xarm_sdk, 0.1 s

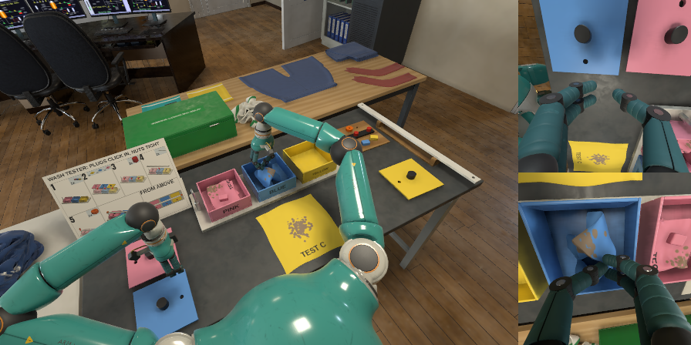R 621 -203 124, -1 11 -99, 0 99 11, 0, tips 0 -4 142, 12 5 144, -12 6 145. L 367 204 131, -1 0 -100, 100 1 -1, 22, tips 0 20 145, 12 -19 146, -12 -19 147. Base. Camera -85 67 850, 66 -24 -71, -42 -90 -9
right.set_servo_cartesian([621.3, -203.1, 124.3, 173.4, -0.3, -179.9])
right.set_gripper_position(0)
right.move_thumb(0.0, -4.4, 142.0)
right.move_index(11.5, 5.0, 144.4)
right.move_middle(-11.5, 6.0, 144.8)
left.set_servo_cartesian([367.4, 203.7, 130.9, -179.7, 0.2, 90.6])
left.set_gripper_position(150)
left.move_thumb(0.0, 20.1, 145.2)
left.move_index(11.5, -19.2, 146.5)
left.move_middle(-11.5, -19.4, 146.7)
base.move(0.0, 0.0, 0.0)

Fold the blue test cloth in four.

right.set_servo_cartesian([621.2, -206.8, 163.2, 176.6, -0.4, -182.5])
right.move_thumb(0.0, 22.3, 122.8)
right.move_index(11.5, -18.0, 130.4)
right.move_middle(-11.5, -17.3, 131.3)
left.set_servo_cartesian([367.5, 203.7, 131.0, -179.7, 0.2, 90.6])
left.move_thumb(0.0, 20.1, 145.3)
left.move_index(11.5, -19.7, 146.3)
left.move_middle(-11.5, -19.2, 146.8)
base.move(0.0, -0.2, 0.0)
